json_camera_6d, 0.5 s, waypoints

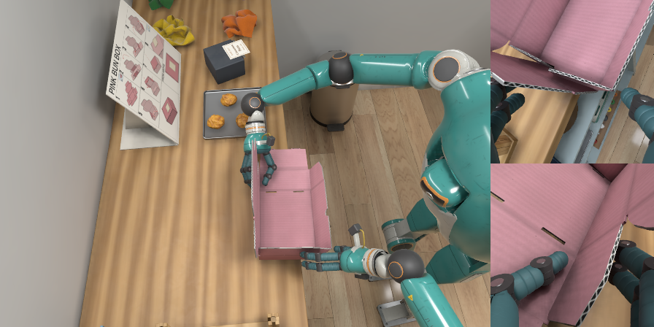R 49 56 1266, 11 99 -2, -81 8 -58, 25, tips 0 -13 141, 12 31 147, -12 27 147. L 194 227 1061, -57 7 82, 81 -9 58, 100, tips 0 59 146, 12 -58 147, -12 -57 146. Base. Camera 1115, -5 -54 -84
{"right": {"position": [0.049, 0.056, 1.266], "rotation": [0.570, -0.084, -0.817, -0.814, 0.080, -0.576], "gripper": 0.025, "thumb": [0.000, -0.013, 0.141], "index": [0.012, 0.031, 0.147], "middle": [-0.012, 0.027, 0.147]}, "left": {"position": [0.194, 0.227, 1.061], "rotation": [-0.115, -0.993, -0.001, 0.811, -0.094, 0.578], "gripper": 0.100, "thumb": [0.000, 0.059, 0.146], "index": [0.012, -0.058, 0.147], "middle": [-0.012, -0.057, 0.146]}, "base": [0.000, 0.000, 0.000]}

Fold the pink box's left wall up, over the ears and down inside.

{"right": {"position": [0.049, 0.063, 1.277], "rotation": [0.574, -0.074, -0.816, -0.811, 0.084, -0.578], "gripper": 0.033, "thumb": [0.000, -0.023, 0.145], "index": [0.012, 0.028, 0.146], "middle": [-0.012, 0.027, 0.146]}, "left": {"position": [0.158, 0.210, 1.072], "rotation": [-0.128, -0.986, 0.103, 0.818, -0.046, 0.574], "gripper": 0.100, "thumb": [0.000, 0.059, 0.146], "index": [0.012, -0.058, 0.147], "middle": [-0.012, -0.058, 0.146]}, "base": [0.000, 0.000, 0.000]}
